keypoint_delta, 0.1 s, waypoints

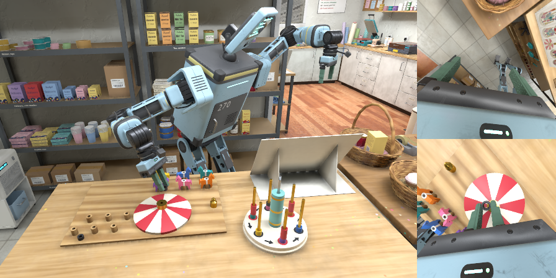R -183 589 826, 36 92 -17, -44 0 -90, 19. L 622 347 1431, 0 100 0, -69 0 -72, 110. Base. Camera 727, -1 44 90, 100 2 0

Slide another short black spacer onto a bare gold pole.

R605468456494499484510500518 L500500500 B500500500
